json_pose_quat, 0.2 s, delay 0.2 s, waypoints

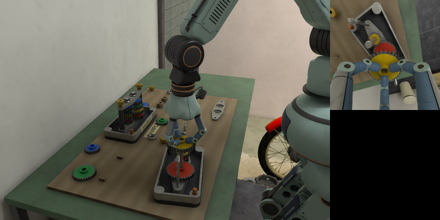R 361 340 912, 1 0 -100, -65 76 0, 19, tips 0 -18 132, 14 9 132, -15 7 132. Base. Camera 167 985 1353, 31 -84 -45, -94 -35 -1
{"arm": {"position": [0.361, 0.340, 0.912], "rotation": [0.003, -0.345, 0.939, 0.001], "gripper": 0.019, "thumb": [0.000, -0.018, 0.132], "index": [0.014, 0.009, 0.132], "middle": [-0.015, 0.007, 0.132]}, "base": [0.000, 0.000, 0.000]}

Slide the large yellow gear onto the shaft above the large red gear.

{"arm": {"position": [0.361, 0.340, 0.906], "rotation": [0.004, -0.343, 0.939, 0.001], "gripper": 0.004, "thumb": [0.000, -0.001, 0.118], "index": [-0.009, -0.007, 0.110], "middle": [0.011, -0.004, 0.109]}}
